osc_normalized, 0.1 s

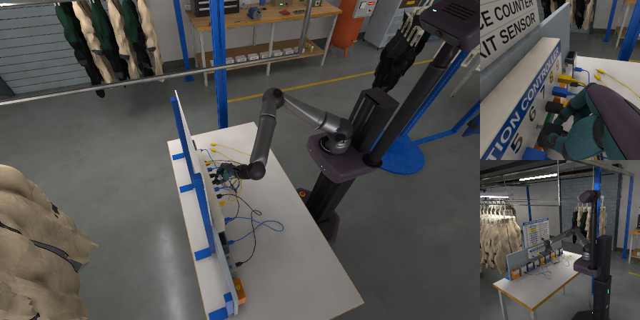R 666 -18 207, 62 -1 -79, -2 -100 -1, 4, tips 15 33 124, 16 58 126, 7 45 63, -10 43 56, -22 42 51. Base. Camera 792 602 1087, -23 -61 -76, -94 34 1

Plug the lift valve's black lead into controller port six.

[0.011, -0.005, 0.002, 0.000, 0.000, 0.000, 1.00, 0.000, 0.000, 0.000, 0.000, 0.000, 0.000, 0.000, 0.000, 0.000, 0.000, 0.000, 0.000, 0.000, 0.000, 0.000, 0.000, 0.000, 0.000]
